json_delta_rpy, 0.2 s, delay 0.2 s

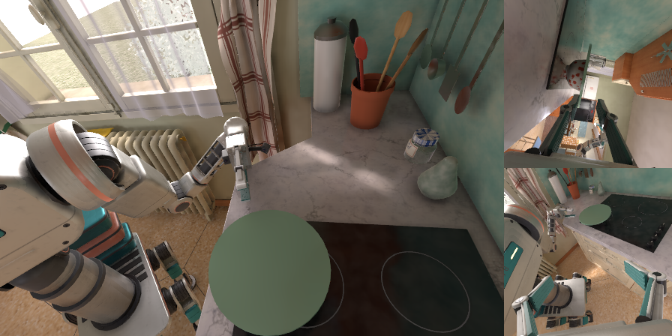R 436 -60 285, -15 74 -66, 99 11 -10, 144. L 272 552 93, 88 -48 3, -2 1 100, 40. Camera 636 416 556, -63 30 -71, 58 80 -17

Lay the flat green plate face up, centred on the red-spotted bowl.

{"done": true}
